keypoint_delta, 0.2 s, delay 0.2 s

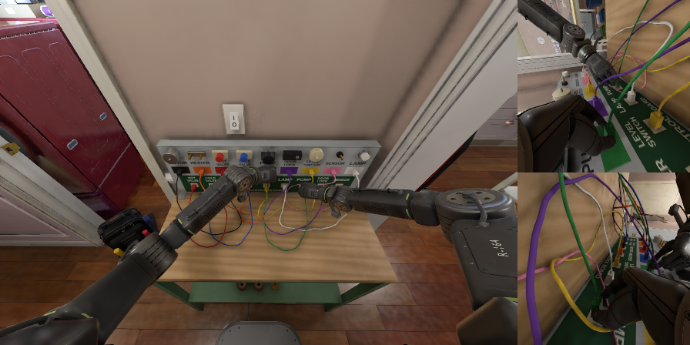R 200 600 491, 0 60 80, -100 0 0, 6, tips 14 26 104, 14 51 105, 5 38 52, -8 36 47, -19 35 43. L 35 503 491, 3 60 80, -100 1 2, 5, tips 14 -27 104, 13 -53 105, 6 -38 53, -8 -36 47, -18 -35 43. Base. Head 0 45. Camera 1463, 0 71 71, 100 0 0

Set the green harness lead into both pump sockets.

R500500510494499500506499500t501521492i503477489m500499501r500500500l500500500 L500499510504501499494501500t501478491i504522490m500500501r500501500l500500500 B500500500 E501501
